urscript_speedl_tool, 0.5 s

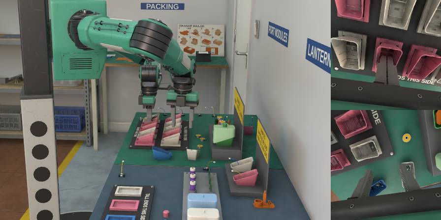R 66 479 1536, 0 100 1, 97 0 -22, 53. L -63 550 1787, 0 100 0, -5 0 -100, 0. Base. Camera 1382, 0 27 96, 100 -1 0

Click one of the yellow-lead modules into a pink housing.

speedl(in_tool([0.000, 0.000, 0.000, 0.00, 0.00, 0.00]), a=5) # right
rq_move(213) # right
speedl(in_tool([0.000, -0.001, -0.001, 0.00, 0.00, 0.00]), a=5) # left
rq_move(233) # left
set_base([0.000, 0.000, 0.000])
